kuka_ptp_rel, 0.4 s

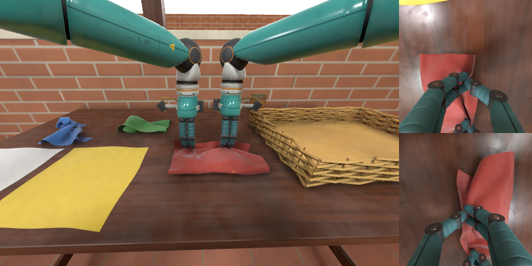R joints 87 28 -80 57 91 -81 -130, 551 -83 35, -9 1 -100, -99 7 9, 0, tips 0 -4 146, 12 5 147, -12 5 147. L joints 90 22 -83 54 -88 79 46, 546 32 33, -6 0 -100, 100 -7 -6, 0, tips 0 5 145, 12 -2 147, -12 -1 147. Torso joints 479. Base. Head 0 29. Camera 199 0 260, 88 0 -48, 0 -100 0

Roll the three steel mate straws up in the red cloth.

R: PTP_REL {A1 0.03, A2 -0.77, A3 0.09, A4 -2.17, A5 -1.16, A6 1.29, A7 -1.14}
L: PTP_REL {A1 -0.16, A2 0.32, A3 -0.13, A4 0.72, A5 -0.54, A6 -0.90, A7 0.45}
